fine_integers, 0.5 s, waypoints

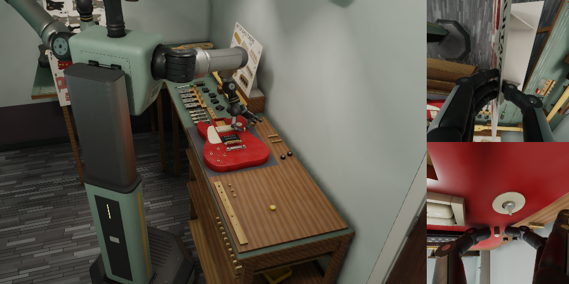R 499 -396 58, -28 -48 -83, 86 -51 1, 21, tips 0 -20 129, 23 101 131, 0 19 130, -23 102 129. L 434 414 401, 5 5 -100, 72 69 7, 0, tips 0 9 144, 23 -6 145, 0 -6 146, -23 -6 146. Base. Camera -1059 -747 1122, 77 26 -59, 33 -94 2
49936,-39607,5761,23983,13515,-7164,2112,0,-2018,12857,2303,10116,13057,0,1864,13025,-2303,10235,12945,43388,41396,40093,12109,28635,1062,0,0,899,14368,2303,-621,14547,0,-615,14561,-2303,-616,14566,0,0,0

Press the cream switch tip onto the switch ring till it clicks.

49945,-39609,6297,23987,13519,-7176,2149,0,-2047,12882,2303,10274,12892,0,1882,13018,-2303,10327,12845,43401,41386,40179,12101,28619,1097,0,0,-1273,13093,2303,685,13857,0,695,13865,-2303,699,13948,-10,-3,-1
